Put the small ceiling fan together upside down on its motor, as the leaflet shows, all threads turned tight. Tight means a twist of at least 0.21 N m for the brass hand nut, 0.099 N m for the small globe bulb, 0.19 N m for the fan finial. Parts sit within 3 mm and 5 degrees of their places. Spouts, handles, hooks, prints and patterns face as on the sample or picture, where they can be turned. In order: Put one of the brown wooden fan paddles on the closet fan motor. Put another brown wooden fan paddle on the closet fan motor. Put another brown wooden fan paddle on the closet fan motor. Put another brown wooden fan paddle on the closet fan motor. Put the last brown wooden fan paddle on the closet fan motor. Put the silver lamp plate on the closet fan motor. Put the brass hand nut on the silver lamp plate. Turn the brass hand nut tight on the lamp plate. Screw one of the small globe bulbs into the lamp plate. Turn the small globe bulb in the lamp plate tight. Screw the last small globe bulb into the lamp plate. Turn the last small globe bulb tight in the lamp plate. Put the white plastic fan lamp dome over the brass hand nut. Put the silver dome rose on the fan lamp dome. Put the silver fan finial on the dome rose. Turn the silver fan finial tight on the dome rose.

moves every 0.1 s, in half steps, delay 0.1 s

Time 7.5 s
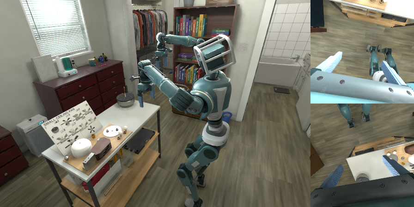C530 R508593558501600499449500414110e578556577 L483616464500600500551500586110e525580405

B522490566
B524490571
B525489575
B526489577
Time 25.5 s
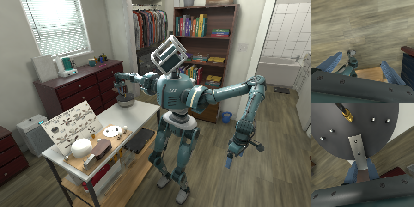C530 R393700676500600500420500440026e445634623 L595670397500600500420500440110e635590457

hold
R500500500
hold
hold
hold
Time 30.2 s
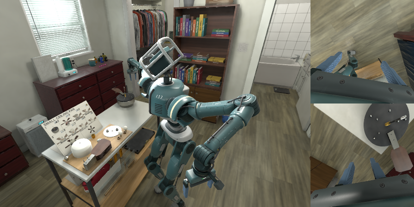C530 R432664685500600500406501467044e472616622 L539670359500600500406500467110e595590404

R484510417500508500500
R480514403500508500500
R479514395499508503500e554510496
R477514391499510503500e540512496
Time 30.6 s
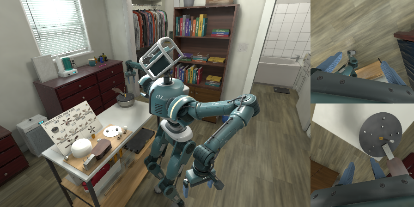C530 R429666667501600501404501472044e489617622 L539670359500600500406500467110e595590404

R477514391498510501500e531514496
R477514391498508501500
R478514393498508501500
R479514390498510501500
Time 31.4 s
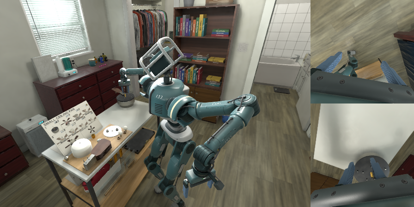C530 R419673619500600501401500486044e494621621 L539670359500600500406500467110e595590404

R480514392498510501500
R477514391498510501500e444506504
R477514391498508501500e434508501
R477514391498508501500e426502498
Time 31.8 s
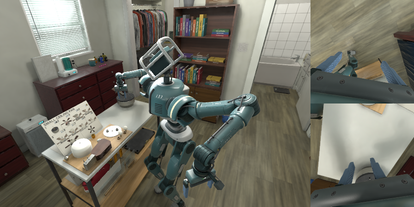C530 R415676595500600501400500493044e484621622 L539670359500600500406500467110e595590403

R480514392500510500500e417502493
R477514391498510501500e406502485
R477514391498510501500e401504479
R477514391498510501500e397506470
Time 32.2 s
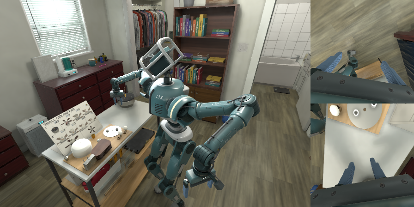C530 R410679571500600500400500499044e466621621 L539670359500600500406500467110e595590404

R479514390498510501500
R479514390498510501500
R477514391500508500500
R477514391500508500500
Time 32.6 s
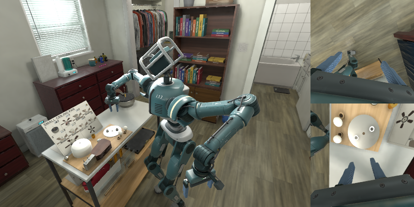C530 R406682547500600500400500507044e443623612 L539670359500600500406500467110e595590404

R479514390498510501500
R480514392498510501500
R480514392498508501500
R479514390498508501500
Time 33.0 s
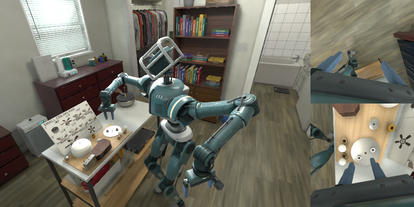C530 R401685523501600501401500514044e422625594 L539670359500600500406500467110e595590404

R479514390498508501500e444504402
R480514392498508501500e453504398
R480512392501510502500
R480514392500510500500
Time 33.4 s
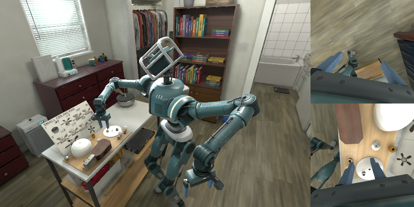C530 R396688498501600500402500520044e410627572 L539670359500600500406500467110e595590404

R480514392498508501500
R478514393498508501500
R479514395498508501500
R480514394498508501500
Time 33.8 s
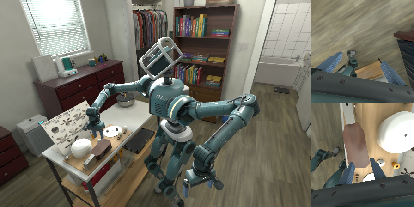C530 R392692474501600500404501527044e405630548 L539670359500600500406500467110e595590404

R479514395499508503500
R483512413501508502500
R487508435500506500500
R492504464
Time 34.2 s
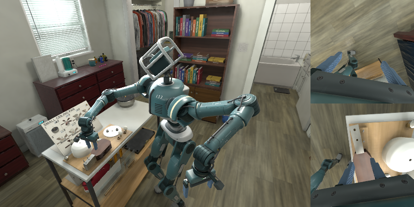C530 R388695452500600501406500533044e408632524 L539670359500600500406500467110e595590404

R496502487
hold
hold
R496524502
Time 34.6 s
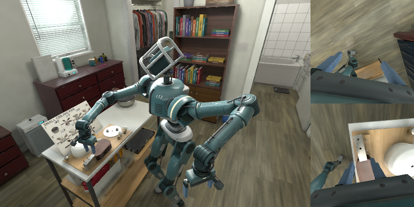C530 R387695447500600500406500534044e410633518 L539670359500600500406500467110e595590404

R496550502
R498558501
R498552501
R500532500
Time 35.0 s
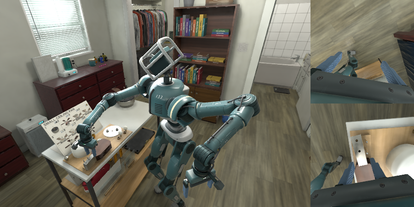C530 R386704447500600500406500534044e411637517 L539670359500600500406500467110e595590404

hold
hold
hold
R500500500500500500460
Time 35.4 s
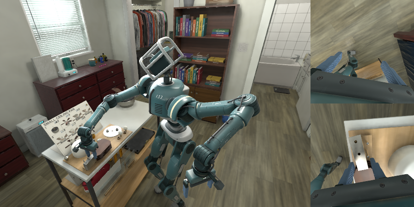C530 R386708447500600500406500534044e412639516 L539670359500600500406500467110e595590404

R500500500500498500460
R500500500500498500460
hold
hold
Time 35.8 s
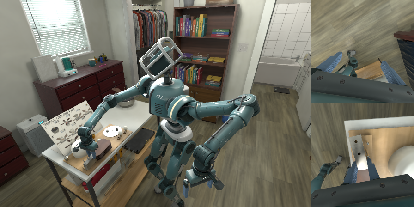C530 R386708447500600500406500534027e412639516 L539670359500600500406500467110e595590404

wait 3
R500480500
R500460500
R501444502
R503436510500502500500
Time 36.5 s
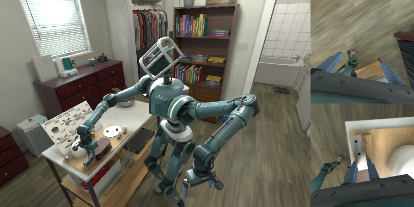C530 R386704447500600500406500534026e411637517 L539670359500600500406500467110e595590404

R506436539
R510442573500502500500
R514460595500504500500
R518476607500504500500
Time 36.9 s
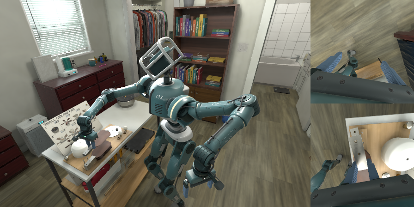C530 R387690456500600500406500535026e407630528 L539670359500600500406500467110e595590404

R519484609499504498500
R520484610
R520484610502504499500
R520486610502504499500
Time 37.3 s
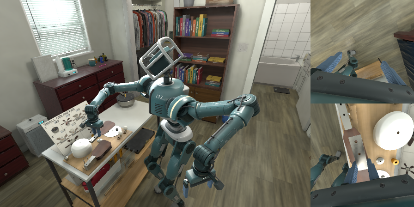C530 R391686479500600499407500537026e405628554 L539670359500600500406500467110e595590404

R520486610502504499500
R519486613
R519484613499504498500
R520484610499504498500
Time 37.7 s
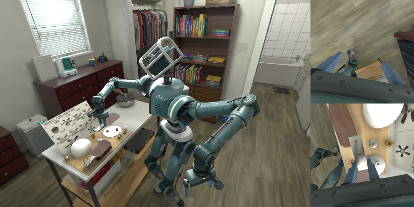C530 R396683504499600500408499540026e412626577 L539670359500600500406500467110e595590404

R520484610502504499500
R520484610502504499500
R520484610
R520484610500504500500
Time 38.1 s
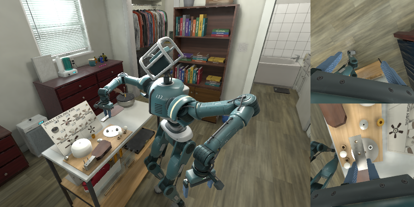C530 R400679528500600500410500543026e426624599 L539670359500600500406500467110e595590404

R520484610
R519484609502504499500
R520484610502504499500e597498549
R520484610502504499500e598504542
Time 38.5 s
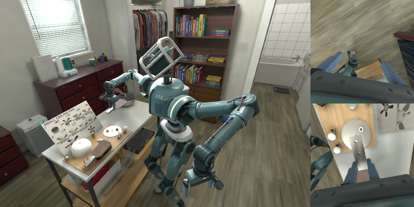C530 R404676552500600500411500545026e447622614 L539670359500600500406500467110e595590404

R520484610500504500500e594504530
R520484610499504498500e590502521
R520484610502504499500e582502514
R520484610502504499500e573502509
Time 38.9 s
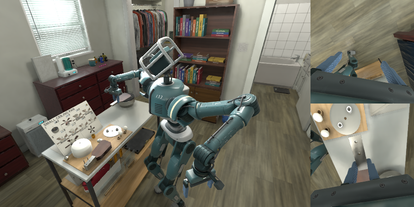C530 R408672577500600499412500547026e469622621 L539670359500600500406500467110e595590404

R519482609e567502506
R520482610500504500500e556500502
R520484610e548500499
R520484608502504499500e535500499
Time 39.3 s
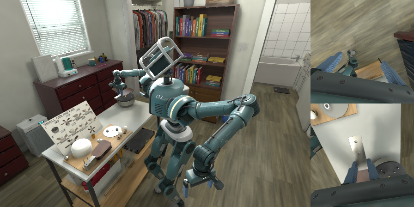C530 R412669601500600499413500550026e484623622 L539670359500600500406500467110e595590404

R520484608502504499500
R519484609500504500500
R519486609500504500500
R519488609502504499500e500496500
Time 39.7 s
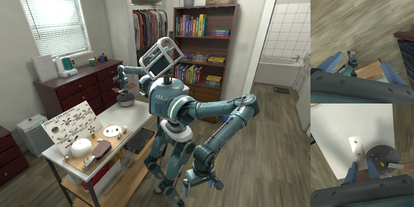C530 R416666625500600499415500552026e490622622 L539670359500600500406500467110e595590404

R520494610e496500500
R519500609502502499500e483496501
R519502609502504499500e472494502
R516506608 Le500498500
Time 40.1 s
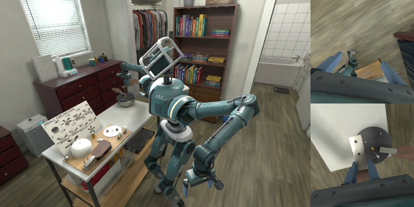C530 R421664650501600499416501554026e489621622 L539670359500600500406500467110e595590404

R515524601501504502500
R514546589
R510574562502502499500e460528499 Le500502500
R504592536e469536499
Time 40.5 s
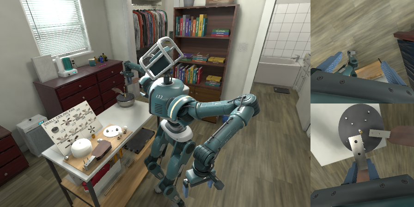C530 R424670672500600499418500557026e480621622 L539670359500600500406500467110e595590404

R498582514e485534496
R498558505
R498530501
hold
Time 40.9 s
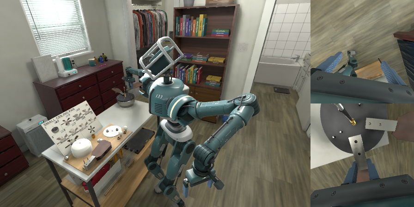C530 R425687677500600500418500557026e476628622 L539670359500600500406500467110e595589403

R499498498
hold
R500500500
R500510500
R499522498
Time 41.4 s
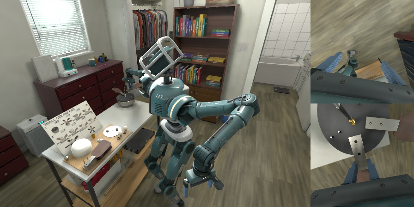C530 R425689677500600500418500557026e475628622 L539670359500600500406500467110e595589403

R499526498
R500524500500498500500
R500514500
R500504500
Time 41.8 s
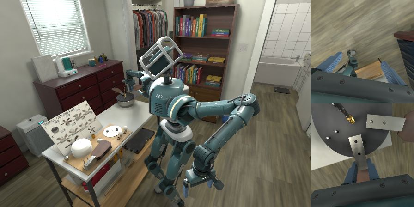C530 R425694677500600500418500557026e475630622 L539670359500600500406500467110e595589403

hold
hold
R500500500
R500502500
R500506500
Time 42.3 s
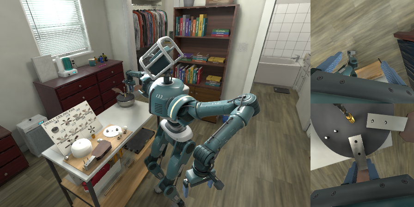C530 R425695677500600500418500557026e474630622 L539670359500600500406500467110e595589403

R502508499
R502510499
R500510500
R500510500
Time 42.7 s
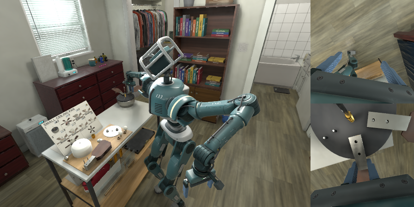C530 R425697677500600500418500557026e474631621 L539670359500600500406500467110e595589403

R500510500
R500510500
R500506500
hold
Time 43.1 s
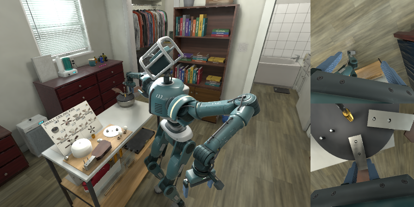C530 R425700677500600500418500557026e474632621 L539670359500600500406500467110e595589403

hold
R500502500500500500518
hold
hold
hold
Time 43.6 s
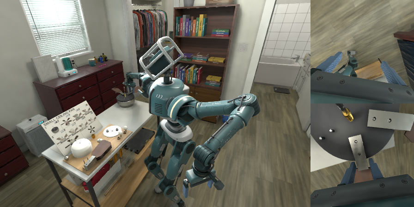C530 R425700677500600500418500557042e474632621 L539670359500600500406500467110e595589403

hold
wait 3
R499476498
R499452494
R497432475
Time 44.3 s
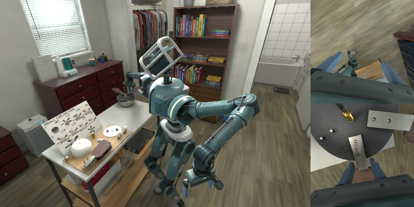C530 R425698677500600500418500557044e474631621 L539670359500600500406500467110e595589403

R492420455e545472505
R489416439500498500500e547478502
R487418431e540478501
R487420426500498500500e531478501
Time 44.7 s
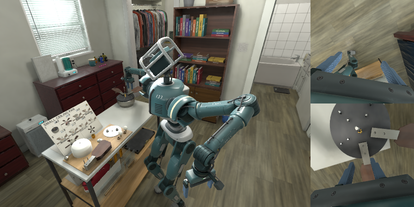C530 R423681668500600500417500556044e483626622 L539670359500600500406500467110e595590404

R486428420
R484454410498498501500
R481484400497496499500
R478502393
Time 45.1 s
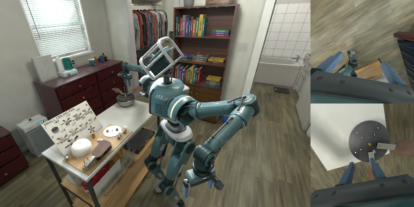C530 R421666650500600501416500555044e490621622 L539670359500600500406500467110e595590404

R480512392498498501500e505512502
R481516391498496501500e498514501
R480518392498496501500e488508503
R480518392498496501500e479506499
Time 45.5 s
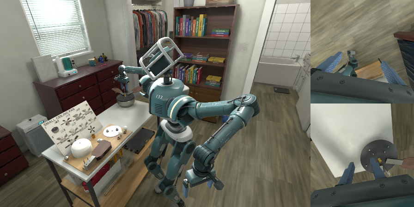C530 R417668627500600501415500552044e491623622 L539670359500600500406500467110e595590404

R479518390498496501500e472504502
R480516392498496501500e463502502
R480516394e452500501
R480516394500496500500e444500498
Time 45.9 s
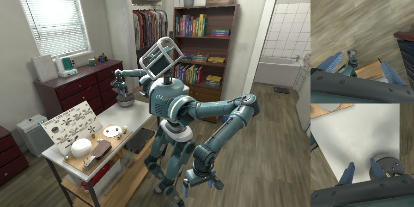C530 R412672603500600500413500550044e485623622 L539670359500600500406500467110e595590404

R480516392e434500496
R480516392498496501500
R481516391
R481516391498496501500
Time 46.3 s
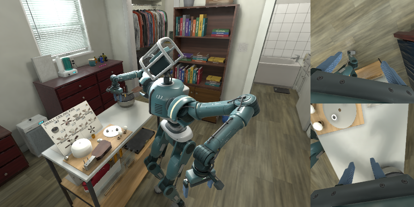C530 R408675579500600501412500547044e470623621 L539670359500600500406500467110e595590404

R480516392
R480516394498496501500
R482516393
R480516394500498500500
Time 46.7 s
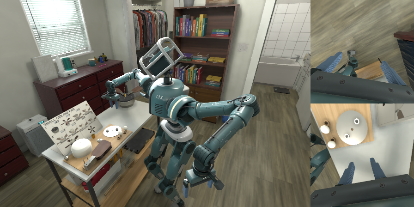C530 R404679555500600500411500545044e449622615 L539670359500600500406500467110e595590404

R480516392500496500500
R481516391498496501500e411502430
R482514393498496501500e418498422
R482514393
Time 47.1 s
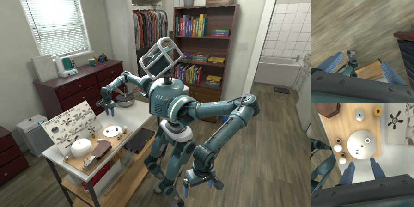C530 R401682532501600500410500543044e428624601 L539670359500600500406500467110e595590404

R481516391498496501500
R480516394498496501500
R482516393500496500500
R482514393500496500500
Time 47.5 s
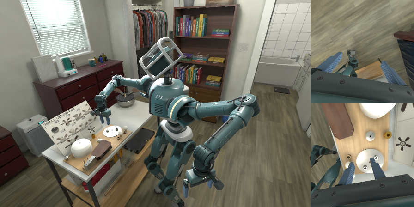C530 R396686508500600500409500540044e413625581 L539670359500600500406500467110e595590404

R483516395498496501500
R482516393498496501500
R482516393
R483516395499496503500
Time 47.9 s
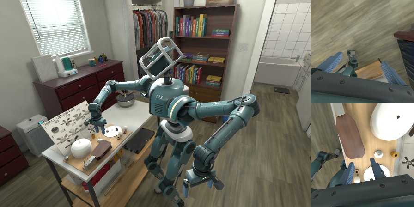C530 R393689484501600500407501538044e406628557 L539670359500600500406500467110e595590404

R482516393
R481516396500496500500
R481514400500496500500
R484512421
